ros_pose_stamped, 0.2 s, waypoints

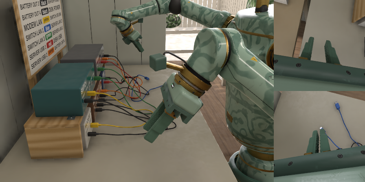R 484 -468 1006, -49 -31 -81, -53 85 0, 6. L 481 402 1042, 58 0 -81, 1 -100 0, 29. Base. Camera 506 859 1324, 0 -92 -39, -100 1 -2
right_pose: {position: {x: 0.4843, y: -0.4678, z: 1.0064}, orientation: {x: 0.260, y: -0.916, z: 0.084, w: 0.294}}
right_gripper: {position: 0.0057}
left_pose: {position: {x: 0.4808, y: 0.4021, z: 1.0419}, orientation: {x: 0.952, y: 0.003, z: 0.307, w: 0.001}}
left_gripper: {position: 0.0287}
base: {forward: 0.0000, left: 0.0000, turn_left: 0.000}

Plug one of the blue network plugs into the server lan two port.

right_pose: {position: {x: 0.4756, y: -0.4795, z: 0.9659}, orientation: {x: 0.134, y: -0.943, z: 0.044, w: 0.303}}
right_gripper: {position: 0.0078}
left_pose: {position: {x: 0.4809, y: 0.4020, z: 1.0417}, orientation: {x: 0.952, y: 0.003, z: 0.307, w: 0.001}}
base: {forward: 0.0001, left: 0.0000, turn_left: 0.000}
